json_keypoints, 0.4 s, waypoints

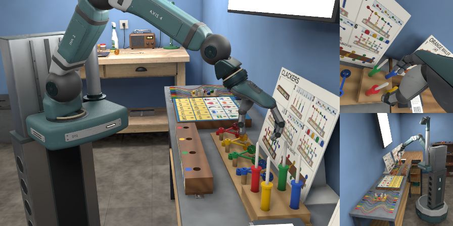R 644 242 210, 0 0 -100, 93 36 0, 64, tips 15 8 124, 24 86 126, 6 86 125. Base. Camera 1101 -461 541, -71 63 -32, 67 74 -2
{"arm": {"points": [643.7, 241.9, 330.2, 604.8, 226.8, 210.2, 682.7, 257.0, 210.2], "thumb": [15.2, 7.7, 124.5], "index": [23.7, 86.1, 125.6], "middle": [6.5, 86.3, 125.4]}, "base": [0.0, 0.0, 0.000]}

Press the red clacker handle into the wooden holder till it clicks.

{"arm": {"points": [643.6, 242.5, 321.7, 609.2, 229.1, 201.7, 678.1, 255.8, 201.7], "thumb": [15.2, 12.7, 124.5], "index": [23.7, 82.1, 125.6], "middle": [6.5, 81.3, 125.4]}}
